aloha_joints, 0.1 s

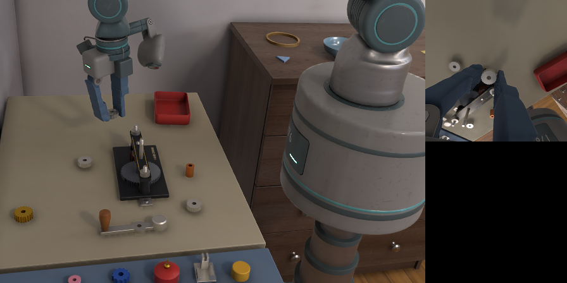R joints 2 41 104 -4 38 -128, 559 -35 86, -6 -5 -100, -77 -63 8, 27. Torso joints 257. Base. Camera 523 991 652, -15 -84 -52, -99 11 10
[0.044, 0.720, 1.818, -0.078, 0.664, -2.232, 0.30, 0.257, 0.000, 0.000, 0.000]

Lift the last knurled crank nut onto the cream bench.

[0.081, 0.825, 1.674, -0.046, 0.705, -1.973, 0.21, 0.257, 0.000, 0.000, 0.000]
